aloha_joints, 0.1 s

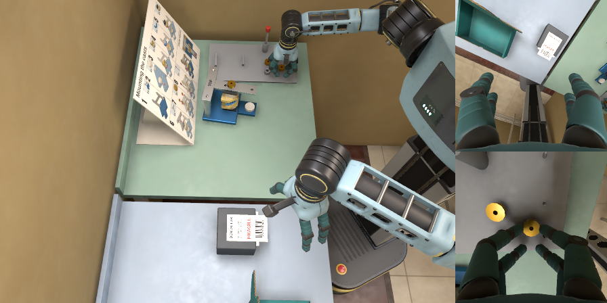R joints -48 29 45 106 -131 83 2, 171 -544 31, 0 0 -100, -87 50 0, 23, tips 19 -19 131, 19 20 131, -19 15 130, -19 -15 130. L joints 108 13 -94 70 -73 97 -33, 519 32 386, 0 0 -100, 0 -100 0, 112, tips 19 66 131, 19 -66 131, -19 -66 131, -19 66 131. Torso joints 851. Camera 774 197 1139, -22 -42 -88, -90 43 2
[1.894, 0.228, -1.640, 1.213, -1.278, 1.686, -0.580, 1.00, 0.019, 0.066, 0.131, 0.019, -0.066, 0.131, -0.019, -0.066, 0.131, -0.019, 0.066, 0.131, -0.832, 0.503, 0.778, 1.847, -2.279, 1.440, 0.038, 0.20, 0.019, -0.019, 0.131, 0.019, 0.020, 0.131, -0.019, 0.015, 0.130, -0.019, -0.015, 0.130, 0.851]

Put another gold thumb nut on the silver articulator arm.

[1.894, 0.229, -1.639, 1.214, -1.277, 1.686, -0.580, 1.00, 0.019, 0.066, 0.131, 0.019, -0.066, 0.131, -0.019, -0.066, 0.131, -0.019, 0.066, 0.131, -0.905, 0.552, 0.852, 1.929, -2.197, 1.497, -0.164, 0.05, 0.019, -0.008, 0.127, 0.019, 0.004, 0.125, -0.019, 0.002, 0.124, -0.019, -0.002, 0.124, 0.851]
